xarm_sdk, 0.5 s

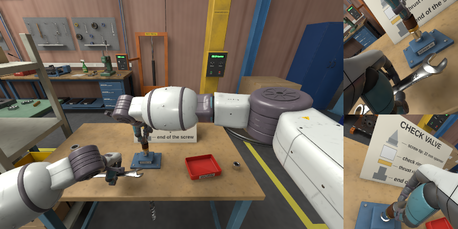R 745 233 159, 0 1 -100, 97 -24 0, 4, tips 21 41 152, 24 76 154, 8 54 86. L 592 327 52, 1 6 -100, -98 -20 -2, 6, tips 25 -39 133, 26 -77 135, 9 -55 79. Base. Camera 214 14 594, 88 13 -47, 14 -99 0
right.set_servo_cartesian([744.8, 233.0, 159.3, -179.8, -0.3, 76.2])
right.set_gripper_position(29)
right.move_thumb(20.6, 40.7, 152.4)
right.move_index(24.4, 76.3, 153.7)
right.move_middle(8.4, 54.2, 86.4)
left.set_servo_cartesian([592.5, 327.3, 51.7, -178.6, 3.0, -78.1])
left.set_gripper_position(46)
left.move_thumb(25.2, -39.3, 132.9)
left.move_index(26.4, -76.8, 134.6)
left.move_middle(8.7, -55.3, 78.8)
base.move(0.0, 0.0, 0.0)

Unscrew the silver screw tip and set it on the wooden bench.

right.set_servo_cartesian([745.9, 232.8, 160.4, -179.9, -0.7, 122.7])
right.set_gripper_position(0)
right.move_thumb(24.5, 62.5, 144.5)
right.move_index(26.7, 57.3, 146.7)
right.move_middle(8.4, 54.3, 79.9)
left.set_servo_cartesian([592.3, 326.7, 52.5, -178.6, 3.0, -78.1])
left.set_gripper_position(0)
left.move_thumb(26.5, -49.1, 128.5)
left.move_index(28.0, -67.2, 130.2)
left.move_middle(8.6, -55.3, 78.7)
